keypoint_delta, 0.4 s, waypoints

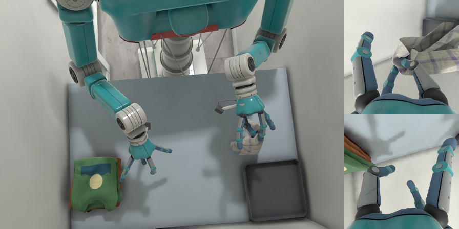R -81 949 -52, 18 70 -69, 55 -65 -52, 40, tips 0 -27 123, 92 0 112, 0 27 123, -96 0 108. L 254 836 44, 28 29 -92, -53 84 10, 0, tips 0 3 125, 75 0 122, 0 -9 125, -76 0 122. Base. Camera 1932, 0 99 13, 100 0 0

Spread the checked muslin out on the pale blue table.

R500498516511485482500483492t500500500i504500496m500500500r500500500 L474452484479473487474471488t500463465i500500500m500544448r500500500 B500500500
